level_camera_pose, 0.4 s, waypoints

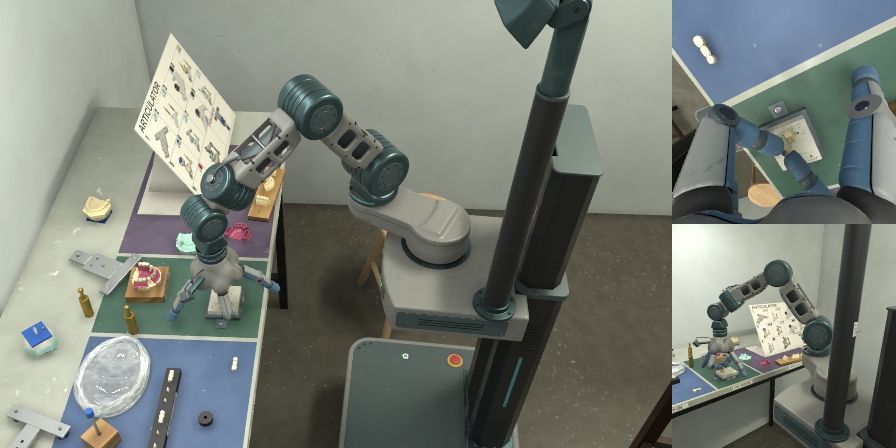R -220 1189 956, 5 100 2, -31 -1 95, 8, tips 0 -13 128, 112 0 148, 0 14 128, -112 0 147. Base. Camera 1221, 1 70 71, 100 -2 0
R445797489505600502469499595008t500500500i500500500m500500500r500500500 B500500500

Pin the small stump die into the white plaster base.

R445798489505600502469500595000t500501498m500497498
